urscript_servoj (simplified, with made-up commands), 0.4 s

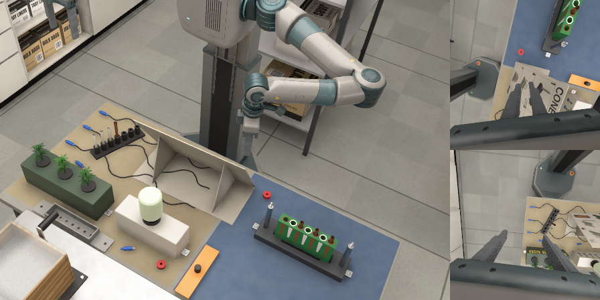R joints 112 59 -91 117 -71 101 -120, 495 -323 439, 0 0 -100, 0 100 0, 90. L joints 74 74 -75 130 86 -93 -7, 437 389 251, 1 1 -100, 88 47 1, 21. Torso joints 814. Base. Camera 1415 825 1414, -59 -31 -74, -54 84 7
right: servoj([1.9603, 1.0325, -1.5805, 2.0434, -1.2415, 1.7677, -2.0987])
right: rq_move(76)
left: servoj([1.2910, 1.2998, -1.3023, 2.2705, 1.5013, -1.6167, -0.1234])
left: rq_move(214)
set_torso([0.814])
set_base([0.000, 0.000, 0.0000])

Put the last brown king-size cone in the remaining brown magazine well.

right: servoj([1.9597, 1.0341, -1.5805, 2.0456, -1.2420, 1.7662, -2.0983])
left: servoj([1.3109, 1.0116, -1.3406, 2.3699, 1.4740, -1.6733, 0.3990])
set_base([0.000, 0.000, 0.0002])
